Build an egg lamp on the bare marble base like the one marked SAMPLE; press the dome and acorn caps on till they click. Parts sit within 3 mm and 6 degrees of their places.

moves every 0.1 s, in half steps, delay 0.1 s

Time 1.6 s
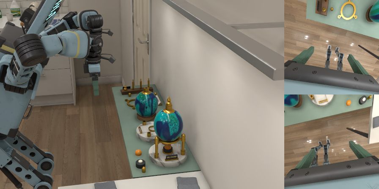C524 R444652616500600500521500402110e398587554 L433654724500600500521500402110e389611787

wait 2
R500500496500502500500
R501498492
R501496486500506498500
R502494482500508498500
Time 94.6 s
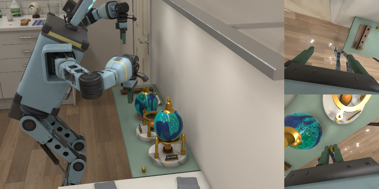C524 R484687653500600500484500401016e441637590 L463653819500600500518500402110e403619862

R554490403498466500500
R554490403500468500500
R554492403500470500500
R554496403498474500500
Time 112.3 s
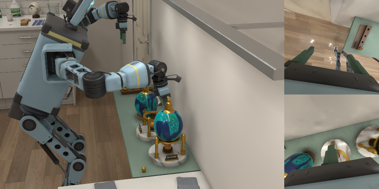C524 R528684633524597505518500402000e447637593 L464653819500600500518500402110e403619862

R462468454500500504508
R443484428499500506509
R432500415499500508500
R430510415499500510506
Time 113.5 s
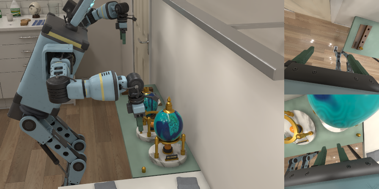C524 R494689583508600502518500402034e413637579 L463653819500600500518500402110e403620862

R501554404497500510500
R509556406497500508500
R517562411497500508500
R522566422497500506500
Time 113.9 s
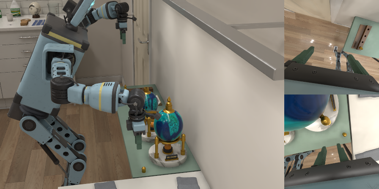C524 R494700563502600501518501402034e421638581 L463653819500600500518500402110e403620862

R525560446
R525548472e553510517
R517528492
hold
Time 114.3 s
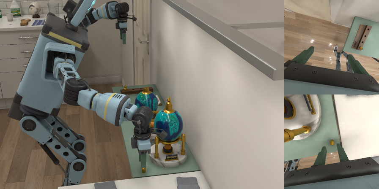C524 R499711553500600500518500402034e431641585 L464653819500600500518500402110e403619862

R500502500
hold
hold
hold
R500512500
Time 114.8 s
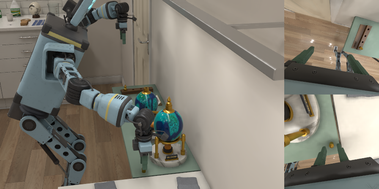C524 R500712553500600500518500402034e431641585 L464654819500600500518500402110e403620862

R500524502500500502500
R500530502
R502526500
R500516500
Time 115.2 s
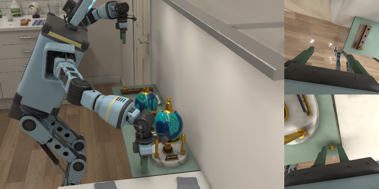C524 R500717553499600500518500402034e433642586 L464654819500600500518500402110e403620862

R500506500
hold
R500500500500500500466
hold
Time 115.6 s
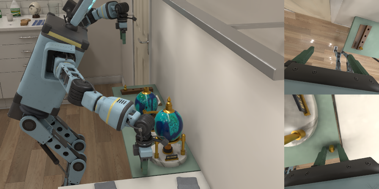C524 R500718553499600500518500402034e433643586 L463653819500600500518500402110e403620862

hold
hold
hold
hold
R492478501
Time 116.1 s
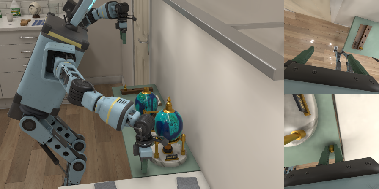C524 R500718553499600500518500402016e433643586 L463654819500600500518500402110e403620862

R480456504
R464444523
R451442545
R461448571
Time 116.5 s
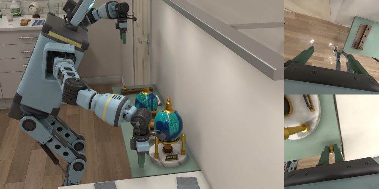C524 R494709556499600499518500402016e421639581 L464654819500600500518500402110e403620862

R479456592502500500500
R494466606
R500470606
R504472607
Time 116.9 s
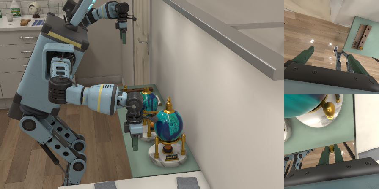C524 R490699578500600500518500402016e413637579 L464654819500600500518500402110e403620862

R505474609
R507474611
R508474607
R508474607
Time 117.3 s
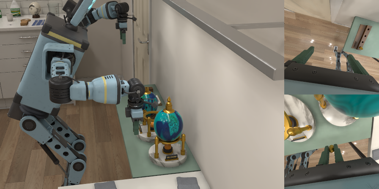C524 R491694599499600500518500402016e417637580 L463654819500600500518500402110e403620862

R510472607
R516474606
R520476604e566498523
R528480603e576494529
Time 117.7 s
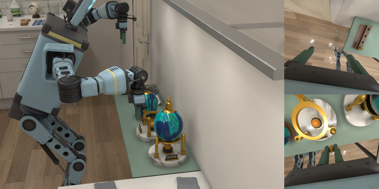C524 R494688625499600500518500402016e429637584 L463653819500600500518500402110e403619862

R532484600e577494536
R528498583e563500532
R520510558
R511514529
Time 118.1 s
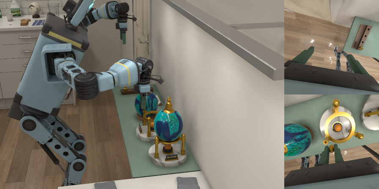C524 R499686641499600500518500402016e443637591 L464653819500600500518500402110e403619862

hold
hold
R500498500
hold
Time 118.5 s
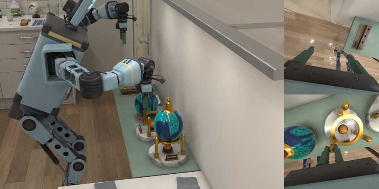C524 R500688643499600500518501402016e444637591 L463653819500600500518500402110e403619862

R500502500
R500504500500500498500
R498506498
R498506498
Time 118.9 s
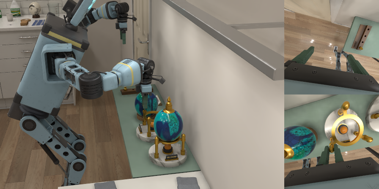C524 R500688643500600501518501402016e443637591 L464654819500600500518500402110e403619862

R500508500
R500510500
R500512500
R500512500
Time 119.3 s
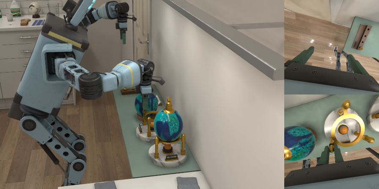C524 R500691643500600500518501402016e443638591 L464654819500600500518500402110e403620862

R500510500
R500510500
hold
hold
R500500500
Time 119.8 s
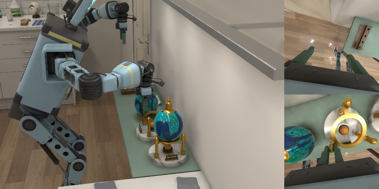C524 R500692643500600500518501402016e443638591 L463654819500600500518500402110e403619862

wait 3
R500500500500500500510
R500500500500500500509
hold
hold
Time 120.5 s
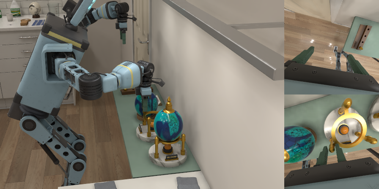C524 R500692643500600500518501402025e443638591 L464654819500600500518500402110e403619862

R500498500
R500488500
R500478500
R500472500
R500474500
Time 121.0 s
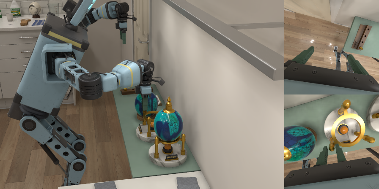C524 R500688643500600501518501402025e443637591 L464654819500600500518500402110e403619862

R500486500
R500496500
R500500500500500500475
hold
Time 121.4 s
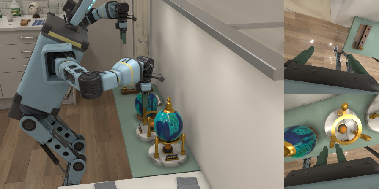C524 R500686643500600500518501402025e443637591 L464654819500600500518500402110e403619862

hold
hold
hold
R500506498
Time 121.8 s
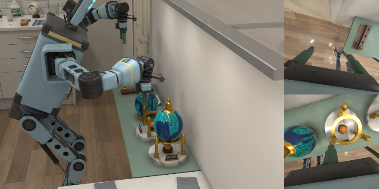C524 R500686643500600501518501402000e443637591 L463654819500600500518500402110e403619862

R500512498
R500518500
R500526500
R498534500
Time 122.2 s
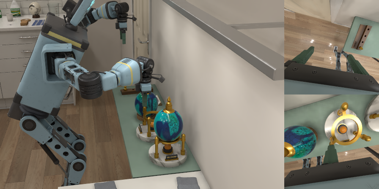C524 R500686644501600501518501402000e443637591 L463653819500600500518500402110e403619862

R498542498
R498542498
hold
R498532498
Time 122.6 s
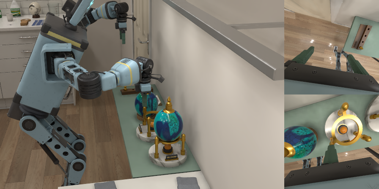C524 R500687644502600501518500402000e443637591 L463654819500600500518500402110e403620862

R498518498
R500506498
R500494498
R500490500
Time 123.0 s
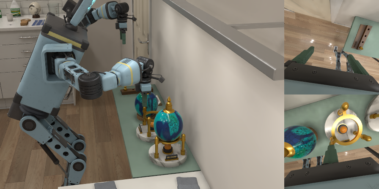C524 R500686643500600500518501402000e443637591 L464654819500600500518500402110e403620862

hold
R498498500
hold
hold
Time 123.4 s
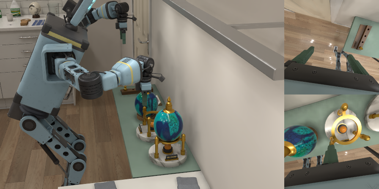C524 R500685643500600500518501402000e443637591 L463653819500600500518500402110e403619862

R500500500
R500494502
R502478504
R502460516500500500521
R504444541
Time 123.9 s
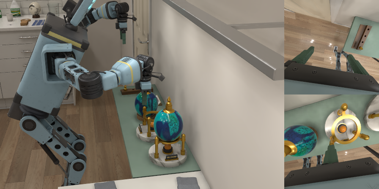C524 R500682644500600501518501402000e445636592 L463653819500600500518500402110e403619862

R506438565500500500540e547474535
R506448583498500502528
R507464589498500502519
R509486593500500500500
